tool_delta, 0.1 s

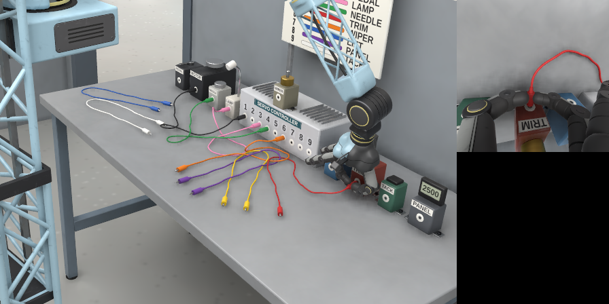R 364 836 1485, 1 95 32, -65 -24 72, 5, tips 0 -19 158, 30 125 157, 0 10 160, -30 126 156. Camera 866, 2 45 89, 100 -4 0

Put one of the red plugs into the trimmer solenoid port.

R511503496500500500495t500511494i500500500m500481486r500500500
